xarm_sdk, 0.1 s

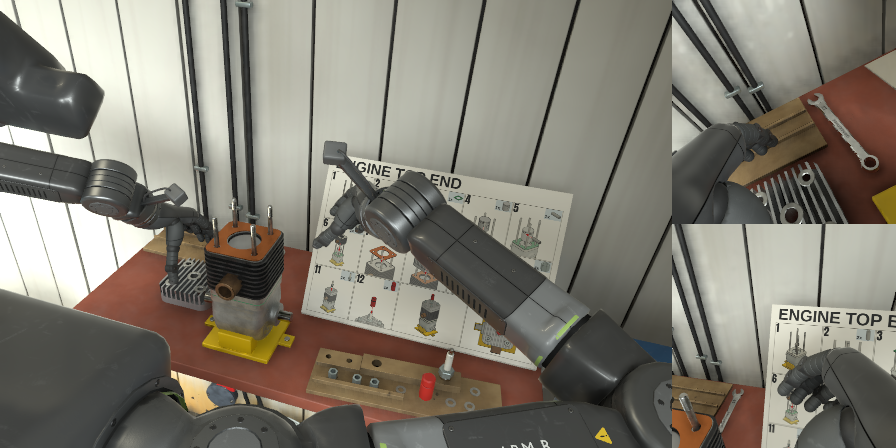R 512 -145 236, 16 63 -76, 99 -8 13, 60, tips 15 9 124, 21 84 125, 4 85 126, -13 84 122, -28 87 109. L 549 123 81, 0 -26 -97, -100 0 0, 96, tips 15 23 118, 21 -116 119, 4 -116 120, -13 -117 116, -28 -114 95. Base. Camera -108 -326 633, 82 23 -52, 30 -95 5
right.set_servo_cartesian([511.9, -145.3, 235.5, 169.9, -39.6, 91.7])
right.set_gripper_position(534)
right.move_thumb(14.8, 9.4, 124.1)
right.move_index(21.3, 84.5, 125.3)
right.move_middle(3.9, 84.9, 125.6)
right.move_ring(-12.6, 84.4, 121.8)
right.move_little(-27.5, 86.8, 109.3)
left.set_servo_cartesian([549.0, 123.4, 80.6, 180.0, -15.1, -89.7])
left.set_gripper_position(850)
left.move_thumb(15.2, 22.6, 117.9)
left.move_index(20.6, -116.3, 118.6)
left.move_middle(4.1, -116.4, 119.6)
left.move_ring(-12.6, -116.7, 115.5)
left.move_little(-27.9, -114.1, 95.0)
base.move(0.0, 0.0, 0.0)

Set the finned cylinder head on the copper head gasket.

right.set_servo_cartesian([511.5, -145.4, 235.1, 169.9, -39.6, 91.7])
right.set_gripper_position(535)
right.move_thumb(14.9, 9.4, 124.1)
right.move_index(21.5, 84.4, 125.3)
right.move_middle(3.9, 84.7, 125.6)
right.move_ring(-12.6, 84.6, 121.8)
right.move_little(-27.1, 87.2, 109.5)
left.set_servo_cartesian([552.1, 129.1, 71.5, 180.1, -15.1, -89.7])
left.move_thumb(15.3, 22.5, 118.0)
left.move_middle(4.3, -116.7, 119.6)
left.move_ring(-12.7, -116.6, 115.6)
left.move_little(-27.8, -114.5, 95.4)
base.move(-0.1, -0.1, 0.0)
